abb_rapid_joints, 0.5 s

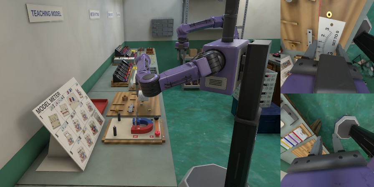R joints 157 51 34 119 -28 -93 -31, 420 -245 244, 0 0 -100, -97 -22 0, 35. L joints 64 51 114 110 -62 -122 39, 474 197 94, 1 -1 -100, -85 -53 0, 65. Torso joints 728. Base. Camera -219 1217 558, 54 -77 -35, -82 -57 -2
T_ROB_R: MoveAbsJ [157.4,51.1,34.2,119.3,-28.1,-92.9,-30.5], vmax, fine, tool0;
T_ROB_R: g_MoveTo 34.8;
T_ROB_L: MoveAbsJ [64.5,50.8,114.0,110.3,-61.9,-121.6,39.1], vmax, fine, tool0;
T_ROB_L: g_MoveTo 64.9;
Set_torso [728.2];
Set_base [0.0,0.0,0.0];

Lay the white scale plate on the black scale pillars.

T_ROB_R: MoveAbsJ [157.4,51.2,34.1,119.3,-28.2,-92.8,-30.5], vmax, fine, tool0;
T_ROB_L: MoveAbsJ [59.1,73.2,121.8,112.7,-58.0,-116.8,18.1], vmax, fine, tool0;
T_ROB_L: g_MoveTo 54.9;
